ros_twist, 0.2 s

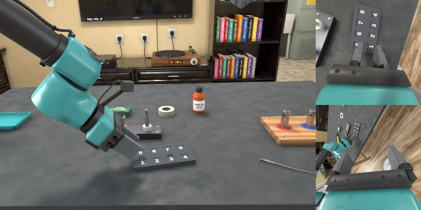R 446 -277 1145, 65 19 -74, -30 -83 -47, 94. L 717 27 855, 41 -58 -71, -82 -57 0, 30. Camera 295 -247 1155, 83 40 -38, 42 -91 -3

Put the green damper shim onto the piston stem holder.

right_twist: {linear: {x: 0.000, y: 0.000, z: 0.000}, angular: {x: 0.00, y: 0.00, z: 0.00}}
right_gripper: {position: 0.094}
left_twist: {linear: {x: 0.000, y: 0.000, z: -0.002}, angular: {x: 0.00, y: 0.00, z: 0.00}}
left_gripper: {position: 0.030}
